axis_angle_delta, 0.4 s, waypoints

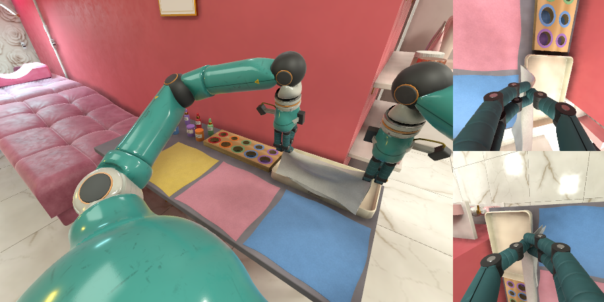R 525 -196 176, 28 0 -96, -96 0 -28, 0, tips 0 -6 146, 12 0 146, -12 5 147. L 525 22 174, 28 -1 -96, 96 0 28, 0, tips 0 5 146, 12 -5 148, -12 1 145. Base. Camera 15 -157 503, 65 52 -55, 61 -79 -2

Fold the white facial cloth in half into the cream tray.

right position: -0.9 0.1 -0.8; rotation: -0.08 0.93 -0.35 0.1; thumb: 0.0 0.9 -0.4; index: 0.0 -0.5 -0.3; middle: 0.0 -0.9 -0.4
left position: -1.0 0.2 -0.7; rotation: 0.03 1.00 0.04 0.1; thumb: 0.0 -1.1 -0.6; index: 0.0 1.0 -0.5; middle: 0.0 0.5 -0.3
base: 0.0 0.0 0.0
